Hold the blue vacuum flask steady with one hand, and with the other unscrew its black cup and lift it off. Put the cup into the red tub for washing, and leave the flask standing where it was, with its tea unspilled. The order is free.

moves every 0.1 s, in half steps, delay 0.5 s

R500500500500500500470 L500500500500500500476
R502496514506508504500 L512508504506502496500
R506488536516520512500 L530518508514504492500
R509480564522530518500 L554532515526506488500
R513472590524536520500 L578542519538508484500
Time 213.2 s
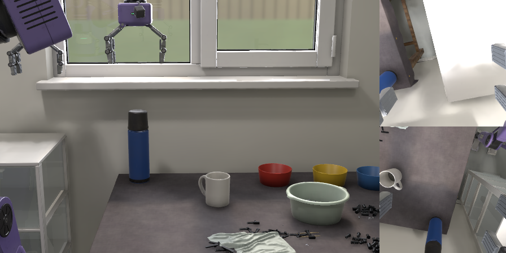C513 R463531601500600500400500498128e383471630 L376545654500600500400500499128e295486632

R509470602518536518500e518474496 L592544519546510484500
R505470604508532514500e500478494 L600538517548510486500
R499474604498530508500e486472488 L604530515550508488500
R497478602490528502500e478488492 L606526511550508490500
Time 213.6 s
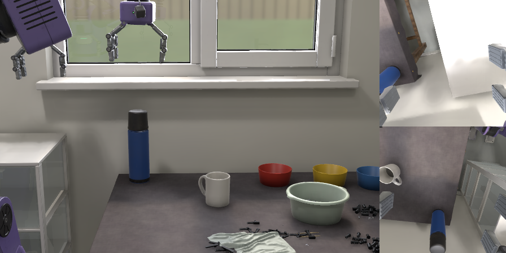C513 R463529607494600508401494509121e386469630 L381548656504600508400504501117e296487632

R493484602486530498500e476516500 L610520507550510492500
R489492604482534494500e478534506 L612514507550512494500
R487500606482538492500e482538506 L614506503550514496500
R483508604482542490500e490542508 L612504499550514498500
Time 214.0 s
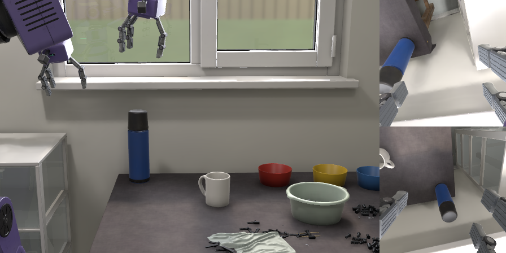C513 R465524626486597519407481530098e390463629 L398556660514592535401511509104e306492634

R483510588486540490500e498536508 L598498497542512500500
R487514568490534492500e502528506 L574498497532510502500e584490469
R492510542496522494500 L544496498520506500500e556480479
R496504516500510498500 L518496498
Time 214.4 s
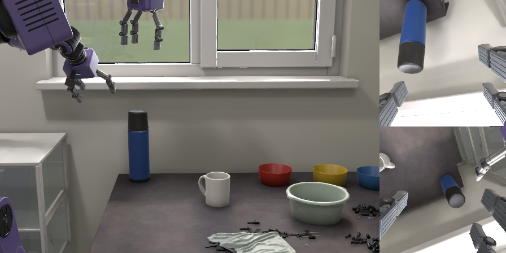C513 R463520652492599509419488557098e386465629 L425561662523570568403509523104e327497633

hold
R498500500
hold
R502508502 L500508500
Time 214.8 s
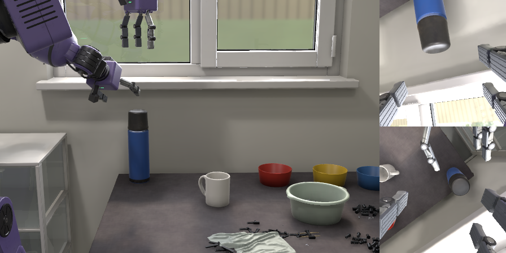C513 R460522669499600500437500578098e386473631 L444561662528549583405500532104e349499627

R502520502498500500500e498532514 L500522500498500500500e512494506
R500536502496500500500e496558526 L500536500e516506516
R500548502e492572534 L500546500498500502500e508540528
R500544502e490572532 L500544502e498566532
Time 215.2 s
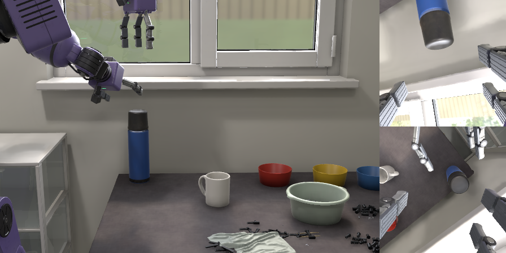C513 R459522670500600500439500579098e386473631 L445560662529547583405500532104e352498626

R500550500500500500500e492576530 L500548500500500500500e494578528
R500548498e496570526 L500546498e496578524
R500540498e496562522 L500542500e498570520
R500538500e498558520 L502538500e500560518
